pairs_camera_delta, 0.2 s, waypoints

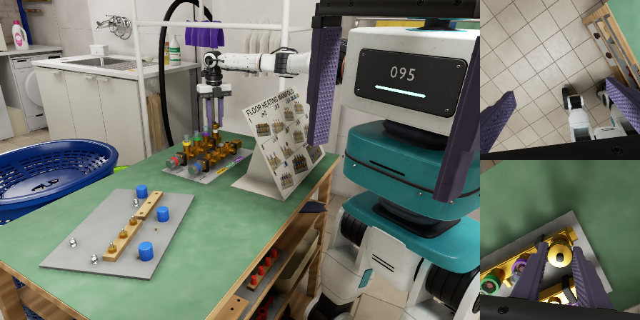R -102 -146 1378, 0 91 41, 92 -15 36, 34. L 124 -5 313, -1 91 40, -55 -34 76, 128. Base. Camera 1328, 1 -91 -41

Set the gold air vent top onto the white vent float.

R: position x=-1 y=+7 z=+3 rotation rx=+0.0 ry=-0.1 rz=+0.0 grip=-5 | L: position x=+0 y=+0 z=+0 | base forward=+0 left=+0 turn_left=+0.0
